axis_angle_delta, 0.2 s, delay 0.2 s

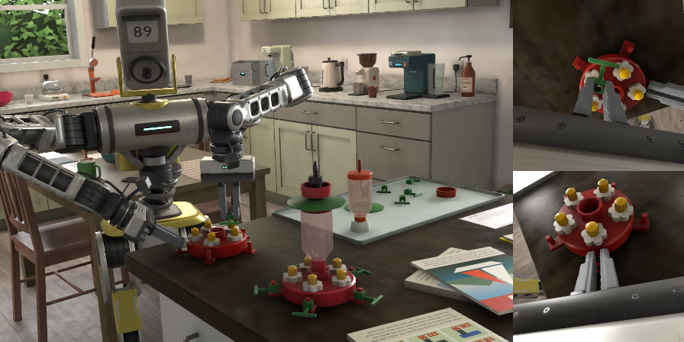R 425 -42 32, 17 81 -56, 98 -20 0, 7. L 490 62 98, -1 -1 -100, -42 -91 1, 15. Base. Camera 1742 -346 486, -91 34 -22, 36 93 -5

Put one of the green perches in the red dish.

right position: 0.0 0.0 0.0; rotation: -0.29 -0.95 0.11 0.1; gripper: 0.0
left position: 2.4 -5.9 -3.8; rotation: 0.03 -0.03 -1.00 4.3; gripper: 0.7
